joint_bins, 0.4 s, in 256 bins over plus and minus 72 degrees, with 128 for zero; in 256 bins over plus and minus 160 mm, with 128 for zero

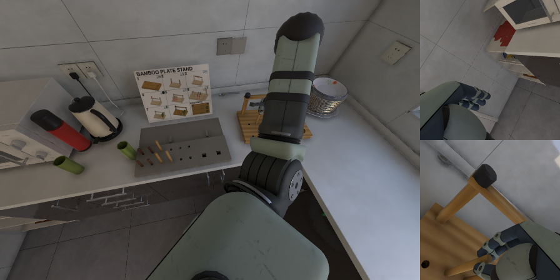R joints 147 44 -61 105 -14 15 -2, 266 -660 936, -1 0 -100, 47 -88 0, 5, tips 13 31 104, 20 48 106, 5 47 105, -8 35 49. L joints 157 -8 -58 120 -31 -10 6, 411 455 1155, 0 0 -100, -82 -58 -1, 81, tips 13 10 103, 18 -89 104, 3 -89 105, -11 -90 102. Torso joints 781. Base. Head -48 56. Camera 100 -54 1501, 37 -41 -83, -74 -67 0

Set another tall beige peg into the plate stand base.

128 128 128 128 128 128 128 29 127 122 129 129 133 129 128 132 129 128 128 128 128 128 128 128 128 128 128 255 128 128 128 128 128 128 128 128 128 128 128 128 128 128 128 128 128 128
